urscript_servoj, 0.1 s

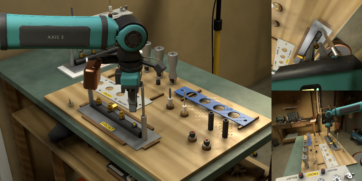R joints 12 1 97 0 81 -160, 658 -129 968, -1 0 -100, -53 -85 0, 15. Camera 218 -1101 1608, 37 79 -48, 89 -44 -5
servoj([0.2141, 0.0257, 1.6980, 0.0015, 1.4212, -2.7922])
rq_move(219)

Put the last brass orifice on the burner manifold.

servoj([0.2148, 0.0295, 1.7490, 0.0025, 1.3653, -2.7917])
rq_move(233)
